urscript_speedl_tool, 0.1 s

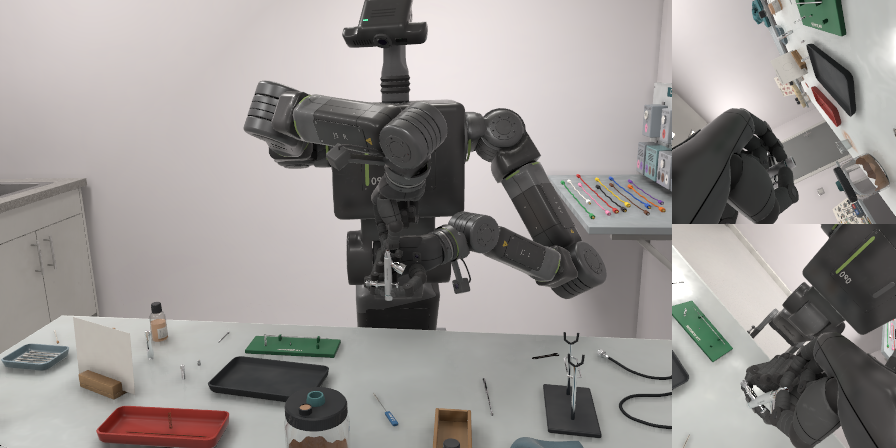R 71 277 939, 0 100 4, -13 -4 99, 0, tips 17 36 106, 19 54 108, 6 44 67, -10 41 60, -22 40 54. L 64 350 930, -37 24 -90, 92 0 -38, 0, tips 18 -35 106, 19 -55 108, 7 -45 63, -10 -43 56, -22 -42 51. Base. Camera 502, -1 24 97, 100 4 0

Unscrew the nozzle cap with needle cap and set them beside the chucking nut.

speedl(in_tool([0.003, -0.002, -0.032, 0.00, 0.00, 0.00]), a=5) # right
rq_move(255) # right
set_thumb([0.000, 0.000, 0.000]) # right
set_index([0.000, 0.000, 0.000]) # right
set_middle([0.000, 0.000, 0.000]) # right
set_ring([0.000, 0.000, 0.000]) # right
set_little([0.000, 0.000, 0.000]) # right
speedl(in_tool([0.000, 0.000, 0.000, 0.00, 0.00, 0.00]), a=5) # left
rq_move(255) # left
set_thumb([0.000, 0.000, 0.000]) # left
set_index([0.000, 0.000, 0.000]) # left
set_middle([0.000, 0.000, 0.000]) # left
set_ring([0.000, 0.000, 0.000]) # left
set_little([0.000, 0.000, 0.000]) # left
set_base([0.000, 0.000, 0.00])
